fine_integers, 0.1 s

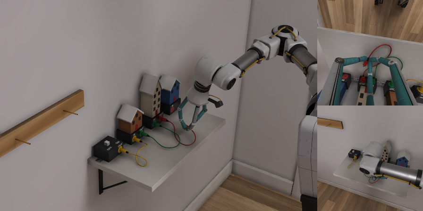R 564 -146 35, 27 -8 -96, 39 92 3, 4, tips 0 -17 198, 3 -1 199, -5 3 200. Base. Camera -213 1381 1095, 44 -75 -49, -85 -53 3
56437,-14607,3495,5751,28034,-310,388,0,-1656,19829,254,-77,19883,-519,262,19989,0,0,0

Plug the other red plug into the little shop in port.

56837,-15531,4366,5386,28116,-246,602,0,-1206,19705,-697,-394,19534,680,-349,19481,-10,16,0
